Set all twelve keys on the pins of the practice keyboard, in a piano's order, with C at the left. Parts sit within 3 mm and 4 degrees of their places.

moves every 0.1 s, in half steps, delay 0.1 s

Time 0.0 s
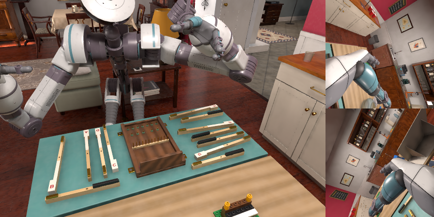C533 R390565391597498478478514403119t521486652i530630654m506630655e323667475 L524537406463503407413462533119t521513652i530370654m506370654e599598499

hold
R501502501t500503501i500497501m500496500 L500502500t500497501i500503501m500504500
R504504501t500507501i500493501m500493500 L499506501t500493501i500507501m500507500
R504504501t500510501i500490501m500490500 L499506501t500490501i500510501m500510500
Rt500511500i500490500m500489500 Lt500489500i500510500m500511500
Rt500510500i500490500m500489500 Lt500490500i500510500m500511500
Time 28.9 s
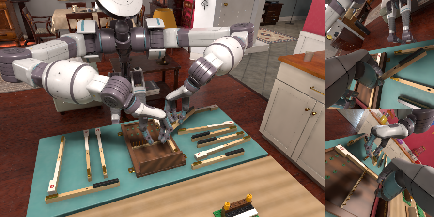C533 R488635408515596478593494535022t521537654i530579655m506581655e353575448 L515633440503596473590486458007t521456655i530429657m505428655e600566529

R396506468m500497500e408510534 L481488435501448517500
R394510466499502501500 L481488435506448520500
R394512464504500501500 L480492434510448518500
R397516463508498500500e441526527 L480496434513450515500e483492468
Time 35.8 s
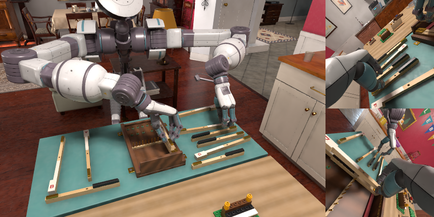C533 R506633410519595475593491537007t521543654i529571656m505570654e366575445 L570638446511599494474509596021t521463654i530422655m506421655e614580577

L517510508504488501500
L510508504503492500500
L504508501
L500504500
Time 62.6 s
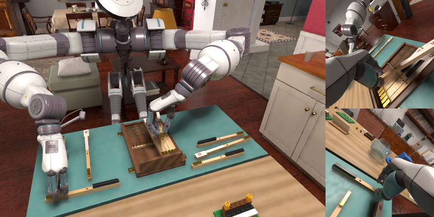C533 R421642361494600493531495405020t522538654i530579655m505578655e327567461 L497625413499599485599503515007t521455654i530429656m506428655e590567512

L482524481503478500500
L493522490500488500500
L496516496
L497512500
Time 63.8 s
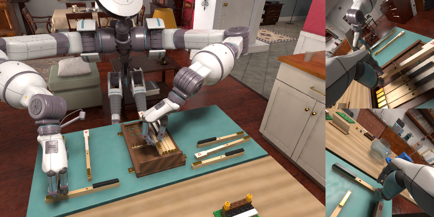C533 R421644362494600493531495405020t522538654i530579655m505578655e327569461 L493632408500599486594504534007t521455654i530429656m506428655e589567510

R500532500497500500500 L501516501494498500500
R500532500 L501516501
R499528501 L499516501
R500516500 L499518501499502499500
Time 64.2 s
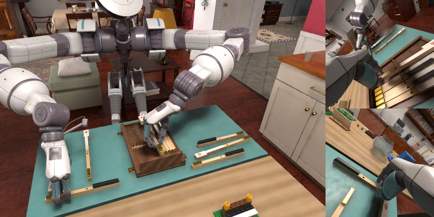C533 R421651362494599491531493405020t522538654i530579655m505578655e327572460 L494635408501598483594506535007t521455654i530429656m506428655e590568511

L500516500
Re501500499 L500516500e499500499
L500516500
L499512501
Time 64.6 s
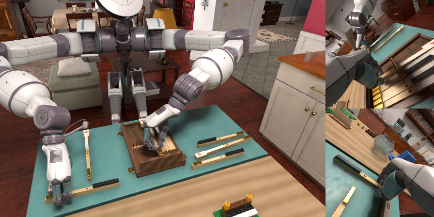C533 R421653362494599491531493405020t521538654i530579655m505578655e327573460 L494639408501598482594505534007t521455654i530429656m506428655e590569510

L500506500
L500504500
hold
hold
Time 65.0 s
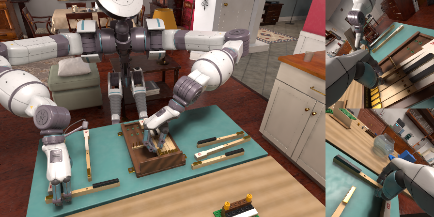C533 R421653362494599491531493405020t522538654i530579655m505578655e327573460 L493641408501598482594505534007t521455654i530429656m506428655e590570510

Rt501509500i500493500m500493500
Rt501510500i500491500
Ri500491500
Rt500506499i500494499m501497499
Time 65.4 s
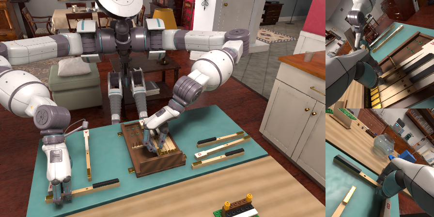C533 R421653362494599491531493405009t522544654i530573656m505573655e327573460 L493641408501598482594505534007t521455654i530429656m506428655e590570510

Rt500509498i500490498m501495499
Rt500513497i500489497m501494498
Rt500517495i500490497m501493498
Rt500519494m500493497
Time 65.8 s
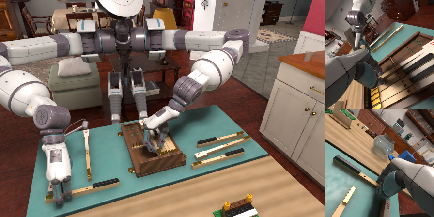C533 R421652362494599491531493405007t522544655i530571656m506572655e327573460 L493641408501598482594505534007t521455654i530429656m506428655e590570510

Rt499519494m500493496
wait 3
Lt498497499i499509497m500501499
R500498500 Lt499499500i500503499m500501500
R500482500e501482501 Lt500501500i500499500m501500500
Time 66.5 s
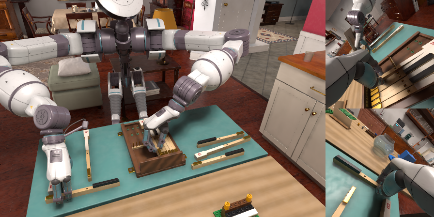C533 R421652362494599491531493405007t522545654i530572656m506572655e327573460 L493641408501598482594505534008t521456654i530429656m506427655e590570510

R506460503500496500500 Lm500499500
R527442518496482499500 Li500499500
R549438535493468499500 L501500501t500501500i500499500m500499500
R565440548487456496500e485482513 L500484500t500503500i500497500m500497500e500500500
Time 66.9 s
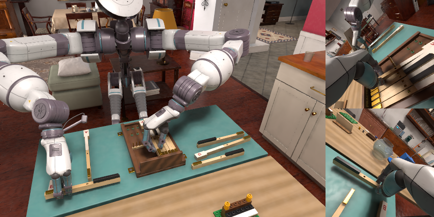C533 R423646363495599489536492407007t522545654i530571656m506572655e326569461 L493641408501598482594505534010t521457654i530427656m506426655e590569510

R574450553484450496500e485486513 L507464501499496501500t500507499i500493499m500494499e503482508
R575460557483448498500e489490509 L536458509496480502500i500494499m499494499e503482511
R578462557483446498500e497490503 L571462518496464502500t500504499i499497499m499497499e537464568
R582466558486446500500e508484497 L597478525490452505500t500501500i499500499m500501500e549468593
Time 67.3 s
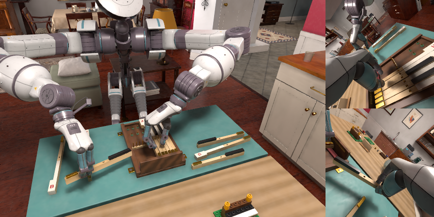C533 R438634373502597478565482426007t522545654i530571656m506572655e323566463 L496635409502598482592505539021t521462654i530421655m506421655e591567513

R584470560487446505500e521480489 L604490529487448507500t500499500m500502500e553482605
R587470560493444507500e535474483 L606496528486446509500i500501500e548496603
R587476557499444510500e547480476 L606502528486446509500
R587482554505446513500 L606506528487446507500
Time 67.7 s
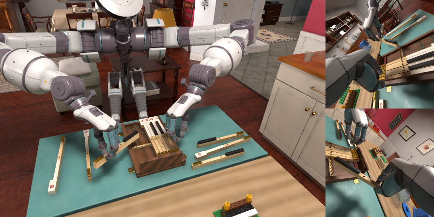C533 R458626387510595471591480464007t522545654i530571656m506572655e330560460 L521632415505596474567516573021t521462653i530421655m506421654e605564540

R587484554509446514500 L607508527490446507500
R588488553513446515500 L610508524495446509500
R585496553513446515500e589526455 L608510522500444508500e517526560
R582510550513448512500e594528459 L604510521506444508500e510514542
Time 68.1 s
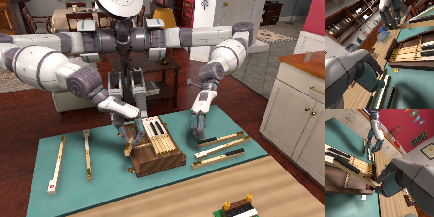C533 R474624397510597479599489496007t522545654i530571656m506572655e341563454 L541633419509595471537524590020t521462653i530422655m506421654e610571554

R575522546513452510500e592534463 L601510521512446508500e507508531
R556534534510464507500 L602514520516446507500e505504521
R536538523504478504500 L598514518517448505500e500498506
R516532512501490501500 L591514517517450505500
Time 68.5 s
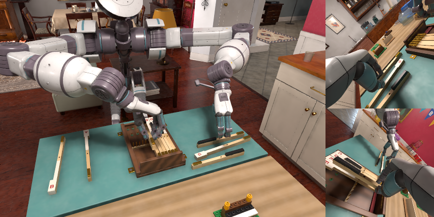C533 R490629408507599490595496531007t522545654i530571656m506572655e361571446 L566636425512598484492517598020t521462653i530422655m506422654e612573562

R506520505 L581514516514454505500
R500512500 L563514512511466502500
R500508500 L541514509507476501500
L524512504504486498500
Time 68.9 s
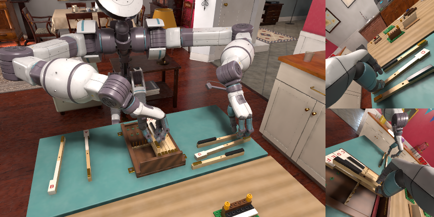C533 R492633409507599490594496534007t522545654i530571656m506572655e362573446 L581638428510599495466508594020t521462653i530422655m506422654e612574562

R500500500500498500500 L514508502501492499500
L506504503
L501504501
hold
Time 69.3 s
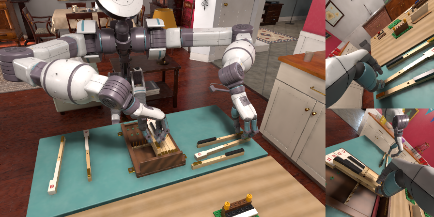C533 R492633409508599490594496535007t522545654i530571656m506572655e362573445 L585640429511599497459507591020t521462653i530422655m506421654e612574562

hold
hold
R498508496499502499500 L490512493
R498516493498502496500 L480524489499500499500
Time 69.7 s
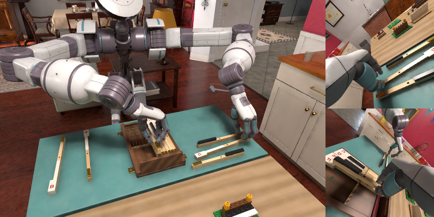C533 R492633409508599490594496534007t522545654i530571656m506572655e362573445 L584641429511599497459507591020t521462653i530422655m506421654e612574562

R498522493497500494500 L481532491e497496483
R499522499497500497500 L489534495
R500518503496500499500 L494532497
R502516504496500499500 L499530501
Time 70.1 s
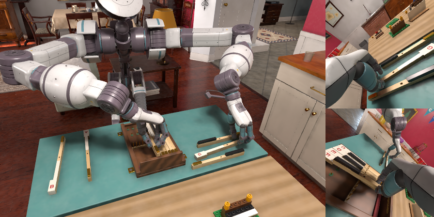C533 R491638408510599488594495534007t522545654i530571656m506572655e360577446 L581648427511599497459507591020t521462653i530422655m506421654e611574558

R499518501496502499500 L501518501497500500500
R499518501494502497500
R499514501 L500500500500500500500
R499510501497500500500e500496500
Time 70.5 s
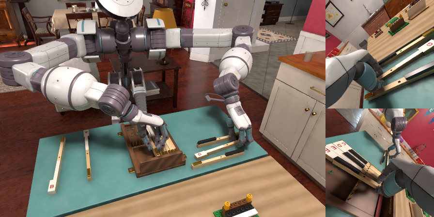C533 R492641408511598484594495533007t522545654i530571656m506572655e359578446 L581651427511599496459508591020t521462653i530422655m506422654e611575558

hold
L500500500
hold
hold
Lt501491500i500509500m500507500
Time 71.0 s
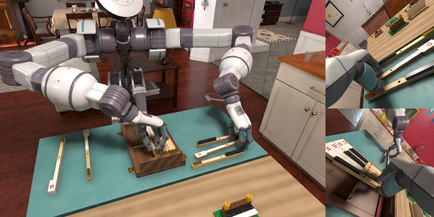C533 R491642408511598483594495533007t522545654i530571656m506572655e359577446 L581651427511599496459508591020t521462653i530422655m506422654e611575558

Lt501490500
R500500500 Li500509500
Lt500492499i500507499m500503500
Lt500489498i500510497m500504499
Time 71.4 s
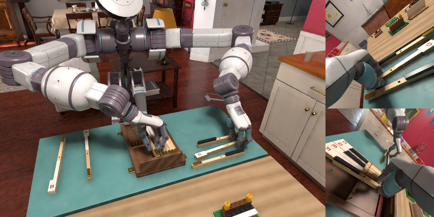C533 R491642408511598483594495533007t522545654i530571656m506572655e359577446 L581651427511599496459508591009t522457654i530428656m506427655e611575558

Lt501484496i500511497m500506499
Lt501481495m500507498
Lt501480494m500507497
Lt500481493m501508495
hold
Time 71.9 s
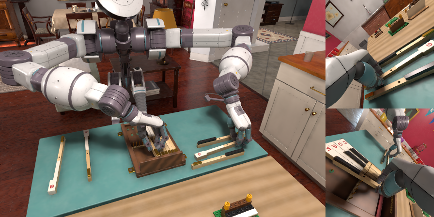C533 R491642408511598483594495533007t522545654i530571656m506572655e359577446 L581651427511599496459508591007t522455654i530429656m506428655e611575558

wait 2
Rt498503499i500493498m500499500
Rt499501500i500498499
Rt500500499i500501500m500500499
Rt500501500m500501500 L500498500
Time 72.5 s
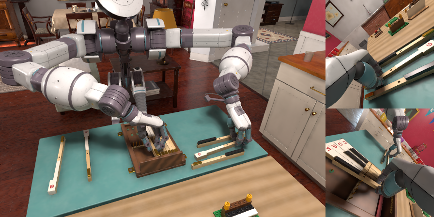C533 R491642408511598483594495533009t521543655i530571656m506573655e359577446 L581651427511599496459508591007t522455654i531429656m506428655e611575558

Rt500501500i500501500 L500482500
R500498500t500500499i500501500m500501500 L497462497500502500500
R500480500t500498500i500503500m500503500 L477442495499512499500
R494462500t500494499i500507499m500507499 L453430491496524499500e497478503
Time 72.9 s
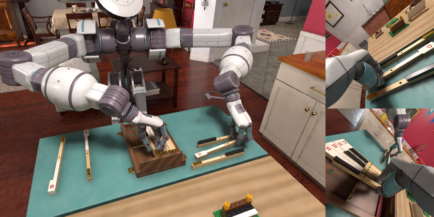C533 R491642408511598484594495533011t521542654i530574656m506574655e359577446 L581645427511599496460508591007t522455654i531429656m506428654e611574559

R467448494497506497500t500494499m500507500 L428432489491536497500
R435446488493512496500t500496499i500503499m500504500e429464526 L412440486489544495500
R412452483490516493500t500499499m500500501e409468535 L401454486487548493500
R400462480487518493500m500498500e398476544 L398460483486550495500
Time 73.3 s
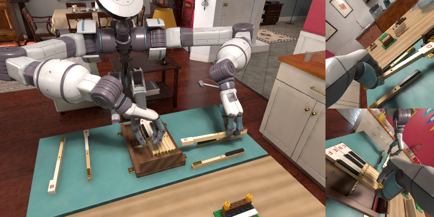C533 R485633406512597480595494529023t521537653i530580655m506581655e351572449 L567633424512599488483514597007t522455654i531429656m506428654e611571559

R396472479489518495500t500501500e400484548 L399468485487552493500
R396472479491518495500m500498499e405488551 L399468482490552493500
R395476478496518496500i499499500e415494549 L396472482493552493500
R395480478499520499500 L395478481497552494500
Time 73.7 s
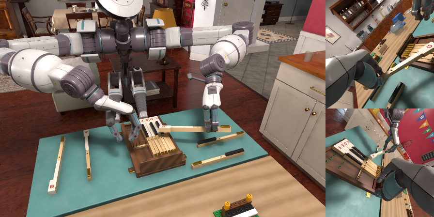C533 R463625402513595471598492517021t521537653i530579655m506579655e330568459 L545625421511596475520523595007t522455654i531429656m506428654e610568555

R395480475500520500500 L396482479503552494500
R395482475500520503500e438496551 L395484478507552493500e468460423
R395486478502520504500e445492550 L393488476511550494500e459456412
R396486479500520503500e446494548 L393492476514550494500e453464407
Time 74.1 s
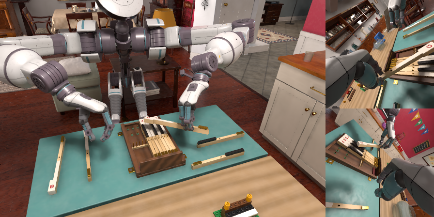C533 R437621396508594468600492500020t521538653i529578655m506578654e311568473 L520621416507596473560518578007t522455654i531429656m506428654e603559537

R403488477499520504500e450500547 L396498476517552494500e450484401
R413494479499518504500e459502541 L396506476518550495500e446500397
R433498484497512503500e468504533 L403522477517548497500e445518398
R456502489497508503500e479502522 L412534480513544498500e448530410
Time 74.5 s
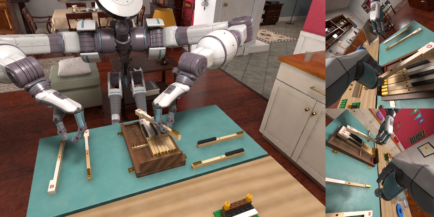C533 R419618392502594467599493488020t521538653i529578655m506578654e304568480 L500621413504598481582508556007t522455654i531429656m506428654e594557521

R477504495499506501500 L439538486507532498500e460528435
R489504498 L466536493503518500500e476524461
R494502500 L486528498500508500500e491518483
R499500501499500501500 L494518500e497508494
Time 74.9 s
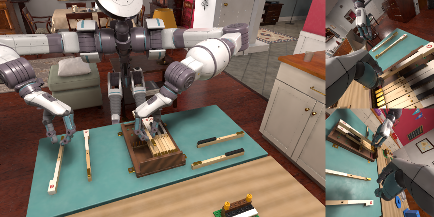C533 R412620391500594466598494484020t521538653i529578655m506578654e300568483 L485628410502599487594503535007t522455654i531429656m506428654e586563507

L499514501
L499506499
hold
hold
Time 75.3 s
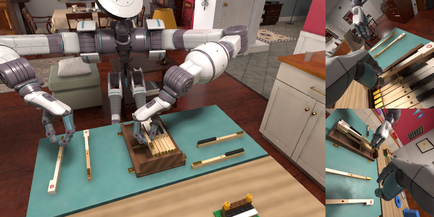C533 R412619391500594465599494484020t521538653i529578655m506578654e300569483 L485631410501599487594503534007t522455654i531429656m506428654e585564506

hold
L506510503500500503500
L510518501499500504500
L510522501497500503500
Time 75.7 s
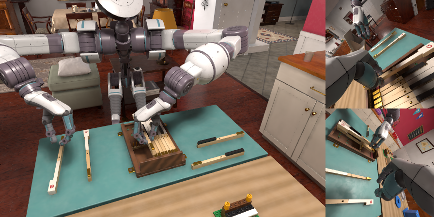C533 R412619391500594465599494484020t521538653i529578655m506578654e300569483 L485633410500599487594504534007t522455654i531429656m506428654e586565506

L504518501497500500500
L500518503496500499500
L499518501
L499520501496500499500
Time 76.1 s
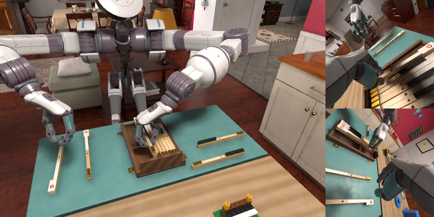C533 R412619391500594466599494484020t521538653i529578655m506578654e300569483 L486637410500599484594505533007t522455654i531429656m506428654e587568507

L499518501496500499500e499500499
L500512500496502499500e499498499
L499508501
hold
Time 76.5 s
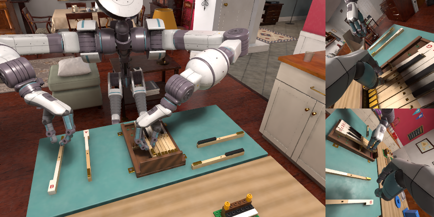C533 R412620391500594465599494484020t521538653i529578655m506578654e300569483 L486640410501598481594505533007t522455654i531429656m506428654e587568507

hold
hold
R518500501501504499500 Lt498497499i499508498m500501500
R540500502501510499500e522484480 L500500500t499499500i500503499m500501500
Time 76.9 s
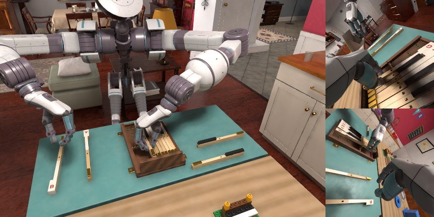C533 R413619391500594466598494483020t521538653i529578655m506578654e301569483 L486641410501598481594506532008t521456654i530429656m506428654e587569507

R568500504504514498500e537474466 Lt500499500i500499500m500499500
R591498506505518494500e550474456 Lt500499500
R605500505504520490500e555476453 Li500498500m500499500
R606502507502522489500e557478454 L500496500t500500499m500499500
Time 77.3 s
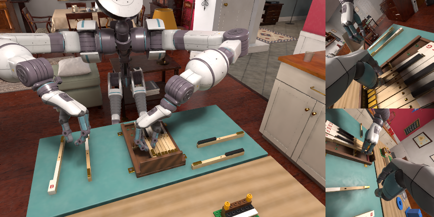C533 R428619392499595469596492472020t521538653i529578655m506578654e307565477 L486641410501598481594506533011t521458655i530427657m506426655e587568507

R606504507502522486500e559486454 L500482500t500502499i500497499m500497499
R608502508501520482500e557494457 L506462503500496500500t500506499i500493499m500493500
R608504508499520480500e560500457 L536454512497484500500t500506499m500493500
R606504510499520480500e564510456 L567456522496470502500t500504499i499496499m500496500
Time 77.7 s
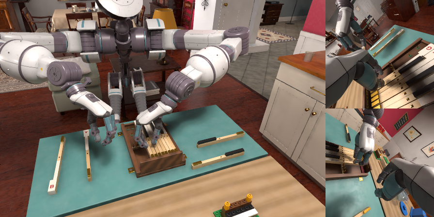C533 R454620393505596471588482455020t521538653i529578655m506578654e323561464 L489634411502598481593506537021t521462653i530421655m506420655e589564511

R609504509501520482500e568518454 L594468531494462503500t500501500i499500499m499500500
R611504508501522484500e575520452 L603476534492458506500t500499500m500502500
R609508507502522486500e585520451 L604484535490456507500i500501500m500502500
R609510507504524487500 L604488535489456506500
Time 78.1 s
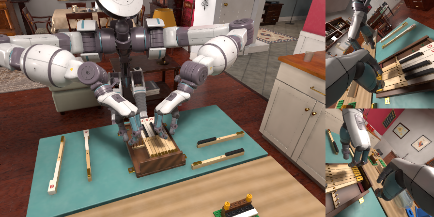C533 R474621395511595472578474444020t521538653i529578655m506578654e335564457 L507629416504597477580511560022t521463653i530421655m506420655e598561526

R609512507505524491500e603520457 L606492536489456506500m500501500e549540609
R611510505508524494500e613506461 L606490534490456507500e541552602
R609514507511526500500e625500467 L607494535495456506500e534544598
R609514507511526502500e634500472 L607496532496456504500e524534586
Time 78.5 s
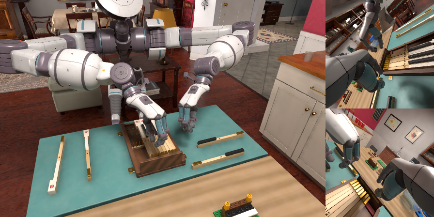C533 R498624396512596476566474429020t521538653i529578655m506578654e357567448 L530627423507596472555520581021t521462653i530421655m506422654e608568549

R611516505513526504500e639498480 L604494532499456504500e518526580
R611520505514526505500e644500487 L604496532503454506500e513522568
R608526505514526508500e646504497 L606498531507454507500e509518558
R605530505514524508500e643512506 L607500529510454507500e504516548
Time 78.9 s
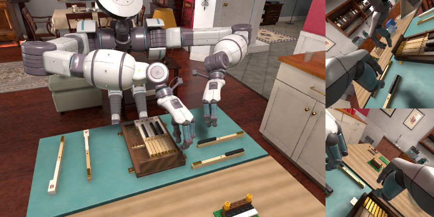C533 R523629398503599486549487414020t521538653i529578655m506578654e394567443 L556626431512596476521521596020t521462653i530421655m506422654e613575570

R598538504511524505500e632520512 L607500529514452505500e504508537
R586546504509520503500e617524516 L604502529516452507500e499504527
R562544504504514501500e582524515 L600502525514456505500
R537540502501510501500 L590506524513460504500
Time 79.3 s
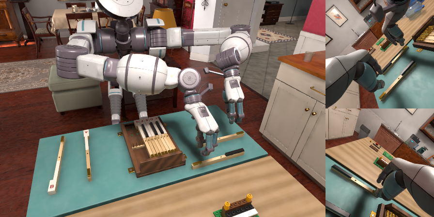C533 R541636399499600494538495408020t521538653i529578655m506578654e414570445 L576626437512599488490513599020t521462653i530421655m506422654e613576576

R516530498 L567506519510470501500
R506518500 L546506513506480500500
R500512500 L526506508503488500500
R500508500 L513506504503494500500
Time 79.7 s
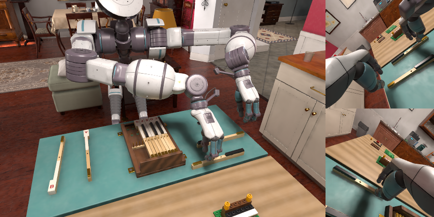C533 R544642399498600494535495406020t521538653i529578655m506578654e422574446 L590627441511599496470507595020t521462653i530421655m506422654e614577579

L507504501501496499500
hold
L500502500
hold
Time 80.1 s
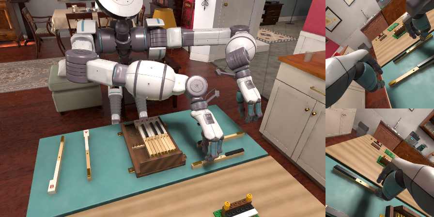C533 R544642399498600494535495406020t521538653i529578655m506578654e422575446 L591628442512599497467507594020t521462653i530421655m506422654e614578579

hold
hold
R500514500497500503500
R500528500496500504500
R500536500496500504500
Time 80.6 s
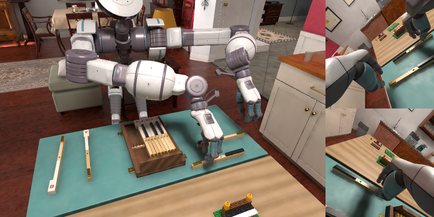C533 R544643399498600493535494406020t521538653i529578655m506578654e422575446 L591628442512599497467507594020t521462653i530421655m506422654e614578579

R500532500
R499530501e503510500
R499526501e503508500
R500516500
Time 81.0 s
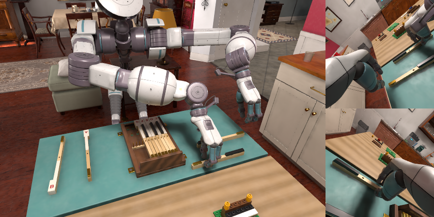C533 R544650399496600491535493407020t521538653i529578655m506578654e423578447 L591628442512599497468507594020t521462653i530421655m506422654e614578579

hold
hold
hold
Rt501510500i501491500m500493500
hold
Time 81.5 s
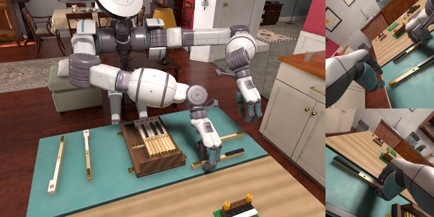C533 R544653399496600491535493407020t521538653i529578655m506578654e424579447 L591628442512599497468507594020t521462653i530421655m506422654e614578579

Ri500492499
Rt500508499i499493498m500497500
Rt500511498i499490498m500496500
Rt501516496i499487496m500495499
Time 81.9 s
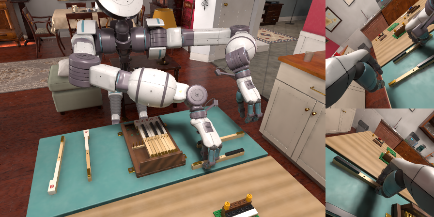C533 R544652399496600491535493407008t522544654i530572655m506573655e424579447 L591628442512599497467507594020t521462653i530421655m506422654e614578579

Rt501519494i499485495m500494498
Rt501520493i500483493m500493497
Rt500520493m500493496
hold
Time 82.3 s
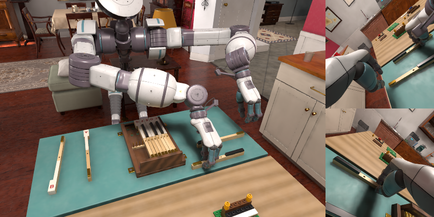C533 R544652399496600491535493407007t521544654i529571656m505572655e424579447 L591628442512599497467507594020t521462653i530421655m506422654e614578579

hold
R500484500
R500462500500498500500
R493432502499494499500e481462496
